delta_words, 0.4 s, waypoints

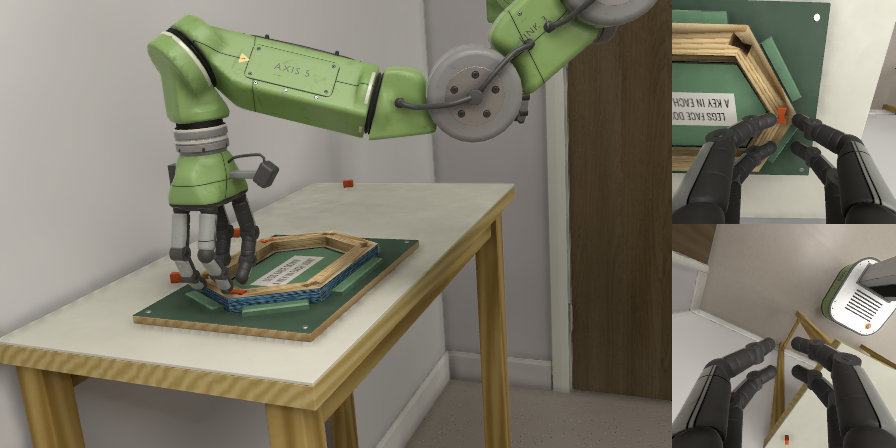R 330 215 1541, 0 100 0, 5 0 -100, 17, tips 18 -17 147, 18 16 147, -18 16 146, -18 -17 147. L -163 275 855, 0 100 0, -43 0 -90, 16, tips 19 16 146, 18 -16 146, -18 -16 146, -18 16 147. Base. Camera 326, -2 25 97, 100 9 0

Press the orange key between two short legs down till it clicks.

Rt500500500i500500500m500501501r500500500 L left 6 down 2 near 12 open 1t500500500i500500500m500500500r500499499 B500500500
